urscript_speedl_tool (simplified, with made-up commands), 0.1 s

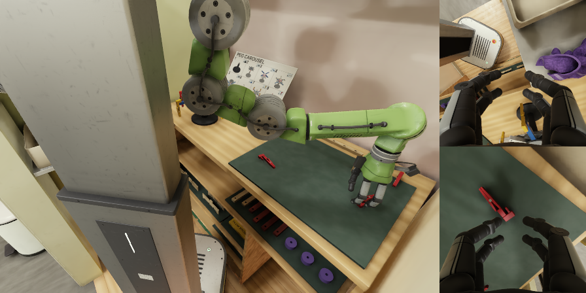R 422 500 429, 0 100 0, -30 0 -95, 34, tips 18 -25 147, 18 25 147, -18 25 146, -18 -25 147. L -320 400 830, 5 100 2, -26 0 97, 39, tips 18 27 147, 18 -27 146, -18 -27 147, -18 27 146. Base. Camera 558, 0 60 80, 100 0 0

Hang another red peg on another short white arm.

right: speedl(in_tool([-0.003, 0.003, 0.008, -0.01, -0.02, -1.51]), a=5)
right: rq_move(184)
right: set_thumb([0.000, 0.000, 0.000])
right: set_index([0.000, 0.000, 0.000])
right: set_middle([0.000, 0.000, 0.000])
right: set_ring([0.000, 0.000, 0.000])
left: speedl(in_tool([0.000, 0.000, 0.000, 0.00, 0.00, 0.00]), a=5)
left: rq_move(176)
left: set_thumb([0.000, 0.000, 0.000])
left: set_index([0.000, 0.000, 0.000])
left: set_middle([0.000, 0.000, 0.000])
left: set_ring([0.000, 0.000, 0.000])
set_base([0.000, 0.000, 0.00])
